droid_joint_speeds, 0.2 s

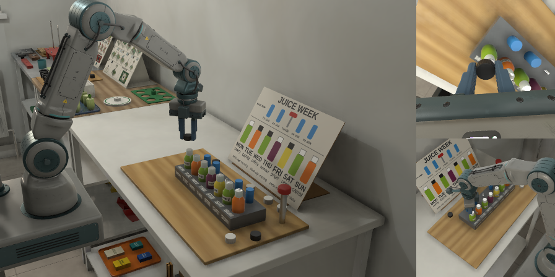R joints 4 20 13 108 -5 53 -32, 522 49 1000, 1 0 -100, 67 -74 1, 28. Torso joints 508. Base. Camera -107 -1207 1576, 45 80 -38, 87 -49 1

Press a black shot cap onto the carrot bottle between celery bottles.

[0.02, -0.07, -0.16, 0.03, 0.06, 0.03, 0.44, 0.84, 0.000, 0.000, 0.000, 0.00]
